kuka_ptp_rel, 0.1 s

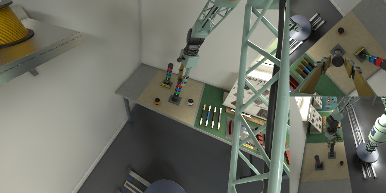R joints -23 44 94 0 42 -108, 796 320 256, 0 0 -100, 75 66 0, 60. Torso joints 230. Camera 47 247 873, 56 31 -77, 48 -87 0

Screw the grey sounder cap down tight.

PTP_REL {A1 -0.01, A2 0.02, A3 -0.02, A4 0.00, A5 0.01, A6 -3.62}
GRIP(43.7)
